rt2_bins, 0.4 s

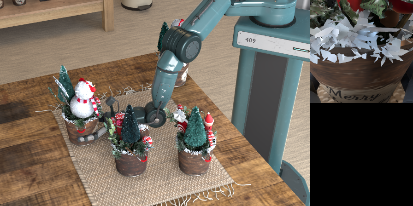R 508 -458 40, 50 -86 -12, -87 -50 0, 87, tips 0 -52 123, 10 50 124, -10 48 123. Camera 1567 178 1021, -76 -29 -59, -36 93 2

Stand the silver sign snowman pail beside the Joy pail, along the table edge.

0 128 127 132 128 128 128 86 128 141 125 128 117 127 128 116 126
